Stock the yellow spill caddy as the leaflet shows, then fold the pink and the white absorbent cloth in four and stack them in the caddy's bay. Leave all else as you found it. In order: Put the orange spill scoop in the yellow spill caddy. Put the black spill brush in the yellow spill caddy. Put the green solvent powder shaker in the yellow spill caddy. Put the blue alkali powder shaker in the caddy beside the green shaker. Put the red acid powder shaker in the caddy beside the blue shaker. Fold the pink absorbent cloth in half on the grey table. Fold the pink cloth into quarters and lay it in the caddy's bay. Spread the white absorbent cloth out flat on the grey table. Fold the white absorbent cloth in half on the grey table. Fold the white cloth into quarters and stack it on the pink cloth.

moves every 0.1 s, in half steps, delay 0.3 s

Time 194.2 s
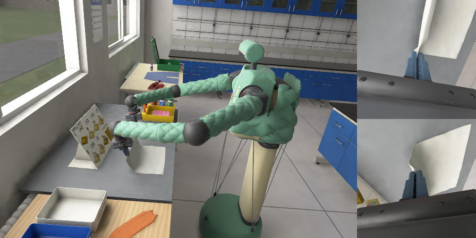C525 R441714651520595474598479498003e511668765 L439715576520595526598480499003e536627498

R582516502500500535500 L586516501499500537500e574506446
R579526502500500538500 L582522502500500538500e577510449
R575532501500498538500 L578530501500500538500e574518454
R571534503500498538500 L575534501500500538500e566516463
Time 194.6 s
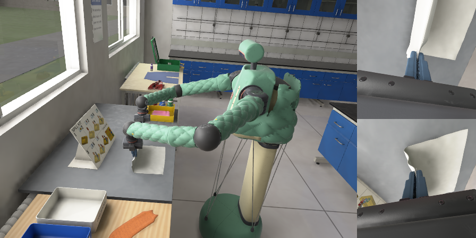C525 R456716651501596474600499498002e518672778 L455716576501597525600499499003e552626485

R569542501500500535500 L574542502500500535500
R561538502500500530500 L565536503501500531500
R551536501500500524500 L555536502500502524500
R541532502499500518500 L544532502501502517500
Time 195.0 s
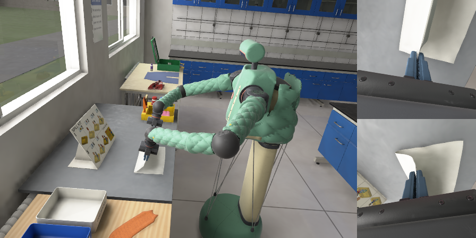C525 R471723651475593474597526499002e526678786 L471723576475594524597526499003e569629475

R534530504499500513500 L536528503501500514500
R533530503500500511500e516520501 L533528503501500514500
R531528501500500511500e514518499 L533528500500500511500
R531530501500500511500 L534530501500500508500
